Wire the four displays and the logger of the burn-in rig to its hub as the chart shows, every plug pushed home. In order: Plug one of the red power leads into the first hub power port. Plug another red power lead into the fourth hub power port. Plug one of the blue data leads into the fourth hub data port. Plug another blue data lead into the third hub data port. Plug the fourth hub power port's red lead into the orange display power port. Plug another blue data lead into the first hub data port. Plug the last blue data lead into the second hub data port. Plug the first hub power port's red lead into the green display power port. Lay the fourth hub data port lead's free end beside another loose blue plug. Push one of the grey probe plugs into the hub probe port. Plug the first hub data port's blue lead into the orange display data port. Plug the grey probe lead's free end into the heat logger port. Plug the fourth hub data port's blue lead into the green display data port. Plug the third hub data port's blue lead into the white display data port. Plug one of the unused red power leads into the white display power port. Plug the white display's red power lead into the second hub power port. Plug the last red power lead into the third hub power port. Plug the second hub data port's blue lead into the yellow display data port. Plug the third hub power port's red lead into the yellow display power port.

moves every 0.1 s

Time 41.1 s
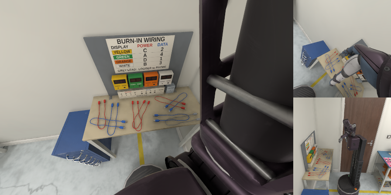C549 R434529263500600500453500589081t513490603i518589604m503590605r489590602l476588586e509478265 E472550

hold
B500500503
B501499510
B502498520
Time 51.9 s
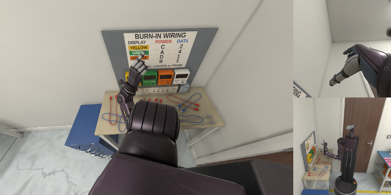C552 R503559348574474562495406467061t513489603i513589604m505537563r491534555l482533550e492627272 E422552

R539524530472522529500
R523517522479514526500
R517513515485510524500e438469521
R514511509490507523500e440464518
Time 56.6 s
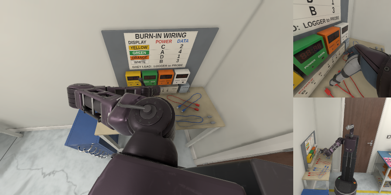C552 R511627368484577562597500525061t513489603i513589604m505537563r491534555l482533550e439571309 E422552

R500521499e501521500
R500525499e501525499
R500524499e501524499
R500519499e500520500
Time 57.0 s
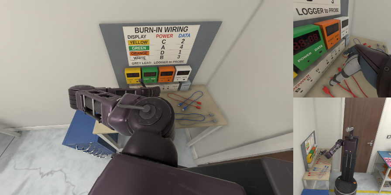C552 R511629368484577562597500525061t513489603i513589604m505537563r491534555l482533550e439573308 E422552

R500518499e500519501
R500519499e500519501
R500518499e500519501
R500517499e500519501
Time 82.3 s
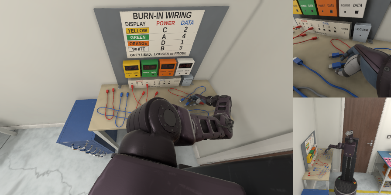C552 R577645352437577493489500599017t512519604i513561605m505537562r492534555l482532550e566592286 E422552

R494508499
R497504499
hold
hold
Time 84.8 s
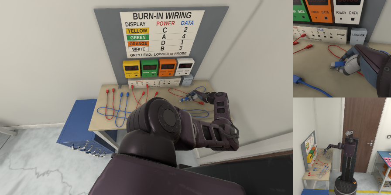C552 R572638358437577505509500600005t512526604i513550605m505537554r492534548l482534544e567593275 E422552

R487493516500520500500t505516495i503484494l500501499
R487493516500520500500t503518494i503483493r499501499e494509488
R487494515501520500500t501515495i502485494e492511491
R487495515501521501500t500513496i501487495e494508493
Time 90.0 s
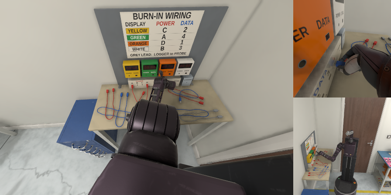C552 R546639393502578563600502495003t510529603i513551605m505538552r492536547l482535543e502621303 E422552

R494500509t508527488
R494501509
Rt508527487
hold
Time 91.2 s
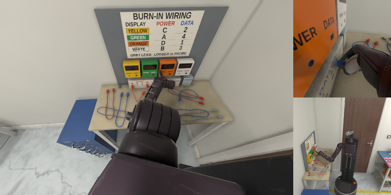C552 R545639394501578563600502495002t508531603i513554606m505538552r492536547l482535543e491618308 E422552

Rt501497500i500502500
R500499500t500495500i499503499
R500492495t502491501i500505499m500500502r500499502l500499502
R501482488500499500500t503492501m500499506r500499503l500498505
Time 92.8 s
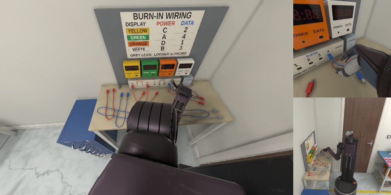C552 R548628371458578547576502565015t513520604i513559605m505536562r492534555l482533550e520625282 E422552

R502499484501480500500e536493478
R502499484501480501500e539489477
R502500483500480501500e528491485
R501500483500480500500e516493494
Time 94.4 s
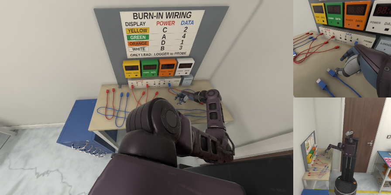C552 R550631344438577483474501597015t513520604i513559605m505536562r492534555l482533550e562599266 E422552

R499528493500493500500e506492504
R500524497e504495504
R499515499e502498503
R499506499e501499501
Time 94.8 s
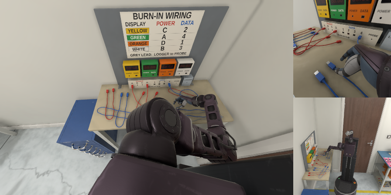C552 R550640343439577481470500596015t513520604i513559605m505536562r492534555l482533550e564597268 E422552

hold
hold
R498499501500497500500t500499500i500501500
R498499502501493500500e506493513
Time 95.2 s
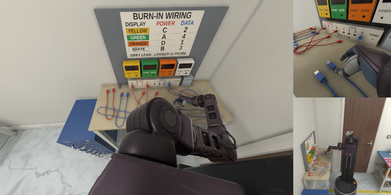C552 R550640343439576479468500595016t512519604i513560605m505536562r492534555l482533550e564597268 E422552

R498499503501489500500
R497499503500487499500e509487522
R497499503500488499500e508487519
R498500502500492500500
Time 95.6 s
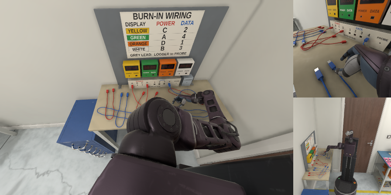C552 R550640344444577470452500588017t512519604i513560605m505536562r492534555l482533550e567592276 E422552

hold
R498499499500499500500
hold
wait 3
R499500500
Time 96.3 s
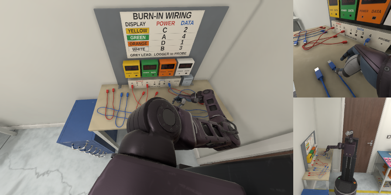C552 R549640344444577469451500587017t512519604i513560605m505536562r492534555l482533550e568592277 E422552

hold
R499500499
hold
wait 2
R494504496500504500500
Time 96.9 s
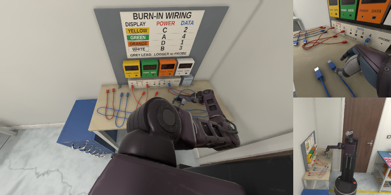C552 R549640344444577469451500587017t512519604i513560605m505536562r492534555l482533550e568592277 E422552

R490508493500508499500e498504482
R487511490501509499500
R488512491501508500500
R490512494500505500500
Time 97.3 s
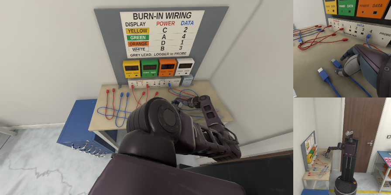C552 R545645341441577476462500593017t512519604i513560605m505536562r492534555l482533550e566595270 E422552

R494510497
R497506499500501500500
hold
hold
Rt499504500i499495500
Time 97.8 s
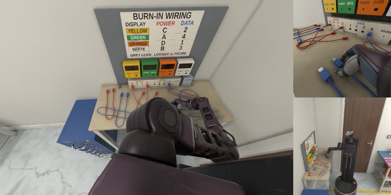C552 R544647341441577477463500593017t513519604i513560605m505536562r492534555l482533550e565596269 E422552

R499501499
hold
R499501498t499504500i500493499
hold
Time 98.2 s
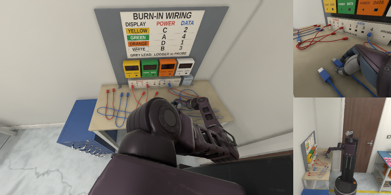C552 R544647341441577477463499593012t513523604i513557606m505536562r492534555l482533550e565596268 E422552

Rt500503500i501493499
Rt499503500i500495500
Ri500498499
Rt500510497i501490497m500500498r500500499l500500499
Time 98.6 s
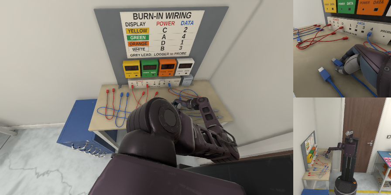C552 R544647341441577477463500593007t513524605i513552605m505536562r492534555l482533550e565596268 E422552

Rt501519493i503483493m500500497r500500497l500500498
Rt501521492i503481492
Rt501521492i503481492m500500497l501500498
Rr500500498l501500498
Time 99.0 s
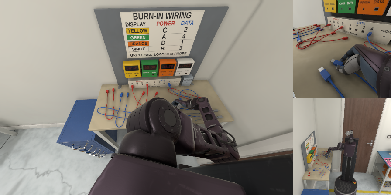C552 R544647341441577477463500593004t514527604i515550605m505536559r492534552l482533547e565596268 E422552

Rm500500497r500500498
R499495500t503519493i494483492r500500498l500500498
R499486500
R499473500t505513495i494487494m500500497r500500498l500500498
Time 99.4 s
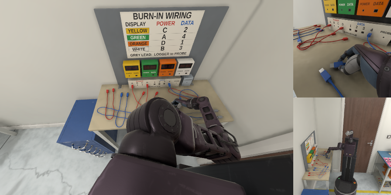C552 R544645341441577477463500593000t508530603i514548605m505536556r492533550l482533545e566595268 E422552

R499461499t505508498i501490497r500500498
R498459506500503500500t504508498i502491497r500501498l500501498
R496468521500510500500t503511497i502489496m500501499e504494505
R495480531500515501500t502509497i501491496m500501499e495509510
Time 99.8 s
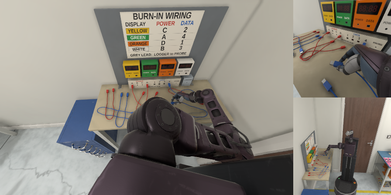C552 R543630345440578480469500595002t512528604i514549605m505537554r492534548l482534543e569590267 E422552

R495491533501518501500t501510497i501491497r499501499l500501500e488520510
R495497529501520500500t502512496i502489496e484524507
R495499526501520500500t502514495i502487495e486520505
R496500522500520500500t502516494i503484493r500501499e491512503
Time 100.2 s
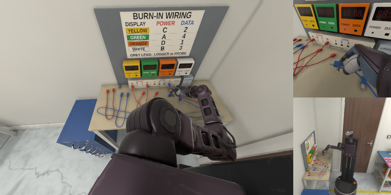C552 R542628358436577498496500600002t512529604i513549605m505537553r491535547l482535543e564598270 E422552

R496500520500520500500t502518493i503483492
R496500518501520500500t503520492i504481491
R495500517501520500500
R496499515500519500500
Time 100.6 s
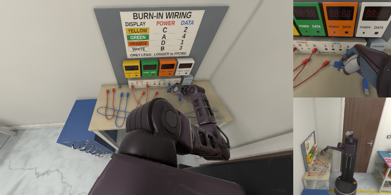C552 R541628367438577516524500597002t510528604i513548604m505537553r491536547l482535543e561601270 E422552

R496499514500519500500
R495500513500520500500
R495500512500520499500
R496500511501520499500
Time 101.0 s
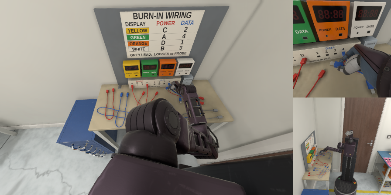C552 R539628373445577532550500586001t510529604i513548604m505537553r491536547l482535543e555607272 E422552

R496501510501520500500
R496503508500520500500
R496503508500520500500
R496504507500520500500
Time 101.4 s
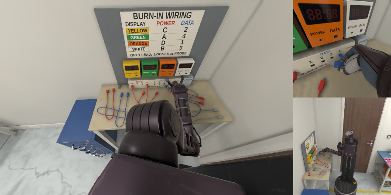C552 R539629378456576547573500569001t510529604i513548604m505537553r491536547l482535543e543616276 E422552

R495505505500520499500
R495507504500520499500
R495508504500520500500e467512512
R496510506500518500500e469509513
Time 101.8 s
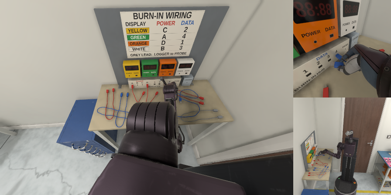C552 R538631381471576558589500545001t509529604i513548604m505537553r491536547l482535543e528623280 E422552

R496513508500516499500e471506513
R496516508499511499500e477504512
R497515508500505500500t506520491i503483492
R498511506
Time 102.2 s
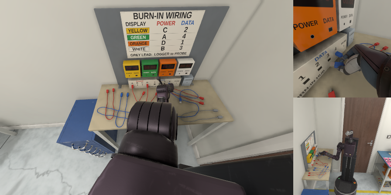C552 R538638384481576562595500530001t509529603i514548604m505537553r491536547l482535543e519625284 E422552

R499505503t506518493i502484493
Rt506510497i497490496r500501500
Rt508506499i498492497l500500499
Ri501492497
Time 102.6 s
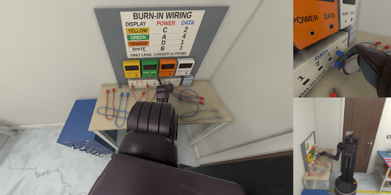C552 R537639385481576562595500530002t512529604i513549605m505537553r492536547l482535543e519625285 E422552

Rt503507498i501493498
Ri501494498
Rt499507498l500500501
Rr500499501
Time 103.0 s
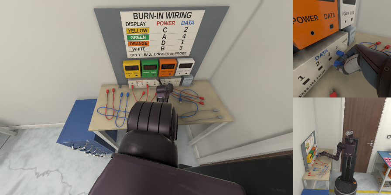C552 R537639385481576562595500530004t514528604i513550605m505537553r492537547l481535542e519625285 E422552

Rm500500501
Rt500507498i501493498l501500501
hold
Rt500507498i501493498
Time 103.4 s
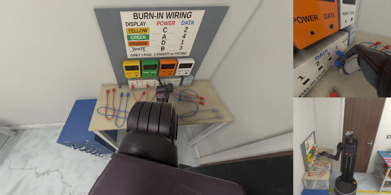C552 R537639385481576562595500530005t512527604i513551605m505537554r492536548l482535544e519625285 E422552

hold
Rt500507498m500500501
Rr500500501
R499499499499504499500
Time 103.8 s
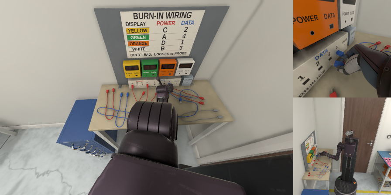C552 R537639385481576562595500530005t512527604i513551605m505537554r492536548l482535544e519625285 E422552

R499499500499509499500
R498499501499513499500
R497499501499514499500
R497498501499514499500
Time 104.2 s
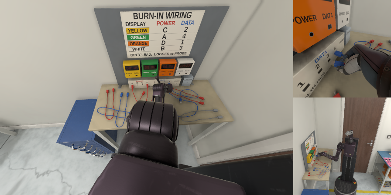C552 R537639386492577563599499514005t511527604i513551605m505537555r492536549l482535544e511625289 E422552

R498499501499514500500t500507498e472497516
R498499500499511500500l500499500
Ri501492498e485498507
Ri501493498
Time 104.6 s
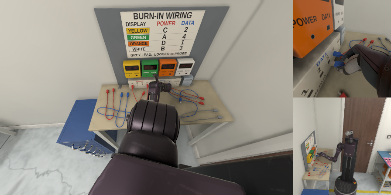C552 R537639386501578562600499500005t510527604i513551605m505537555r492536549l482534544e503624293 E422552

R500500499
hold
R501500500499501500500
R502501501498502500500e495498506
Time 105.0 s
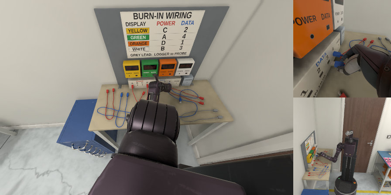C552 R538639386501579562600499499005t510527604i513551606m505537555r492536549l482534544e502624294 E422552

R502501501e494498506
Re496499503
hold
hold
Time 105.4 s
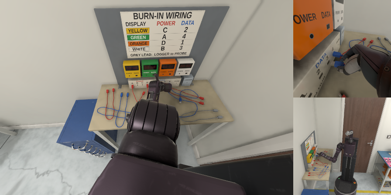C552 R538639386502579561600499498005t510527604i513551606m505537555r492536549l482534544e501624295 E422552

hold
R499499502499502500500
R498499505498503499500e490496512
R497498507e487495512
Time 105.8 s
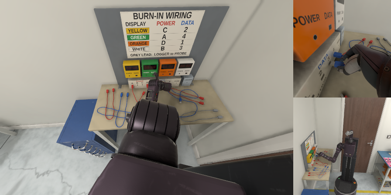C552 R538639388504581559600498496005t510527604i513551606m505537555r492536549l482534544e499623297 E422552

R497499506e489496509
hold
hold
Rt502507498i501491497
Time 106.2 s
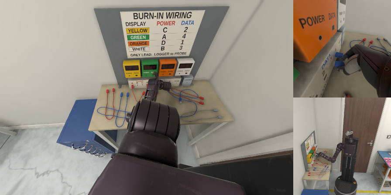C552 R538639389504581559600498496005t509527604i513551606m505537555r492536549l482534544e496622300 E422552

Rt502506499i501492498m500500499r500500499l500501500
R498500500500499500500t503509497i502489496
R498499500500496498500t503516494i503483493
R498499499500494496500t505524490i505475488
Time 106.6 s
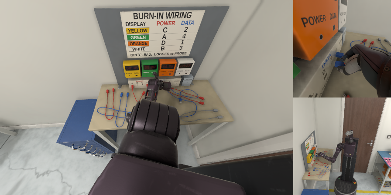C552 R537639389504581559600496499004t510528604i513551605m505537554r492536548l481535544e496622299 E422552

R498499499500495497500t505527488i505472486
Rt504525489i505474487m500500499r500501499l500500499
Rt503516494i503482492m500501499
Rt503517494i503480492
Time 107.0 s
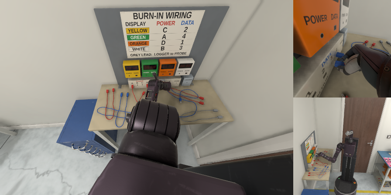C552 R537639389503581559600494502004t510528604i513551605m506538553r492536547l481535543e498623298 E422552

Rt503516494i504481492
R497499501t503519493i504479491
R496498502t503521491i501475488
R495498503t503524490i499473486
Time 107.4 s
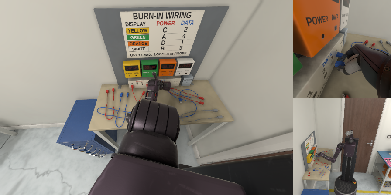C552 R537639389503581559600495502003t509529603i514551605m505538553r492536547l481535543e497623298 E422552

R495499503t506526488i505470484
Rt507527487i506469483
R496499502
hold
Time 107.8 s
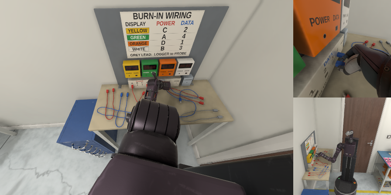C552 R536638390504581559600494502003t509529603i513551605m506538553r492536547l481535543e497622299 E422552

hold
R496499503
R495499504
R495499505
